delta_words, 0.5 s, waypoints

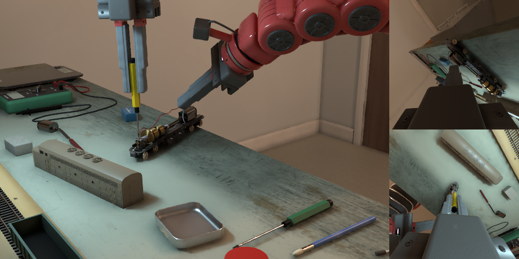R -93 169 714, 1 100 1, -98 0 20, 10. L -23 231 835, -62 62 48, 1 61 -79, 0. Camera 1140, -1 32 95, 100 3 0

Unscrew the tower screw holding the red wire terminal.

R left 1 up 1 tipaway 0 close 9 L down 3 tipaway 0 open 1
